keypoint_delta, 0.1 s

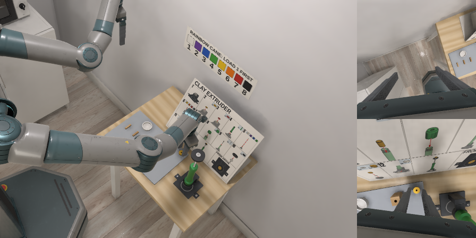R 203 1389 809, 0 100 0, 46 0 -89, 36. L -152 1124 1270, 0 100 0, 52 0 -85, 128. Base. Camera 1434, 11 81 58, 99 -13 0

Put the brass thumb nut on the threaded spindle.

R499502500499500503503500495 L500500500500500500500500500 B500500500
